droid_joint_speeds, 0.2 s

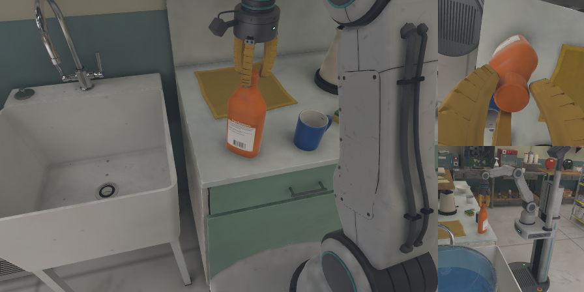R joints -5 23 79 78 66, 489 36 1123, 0 0 -100, 87 49 0, 43. Torso joints 495. Camera -28 231 1452, 68 -16 -71, -22 -97 1

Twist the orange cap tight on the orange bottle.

[0.00, 0.00, -0.01, 0.01, 0.01, 0.49, 0.000]
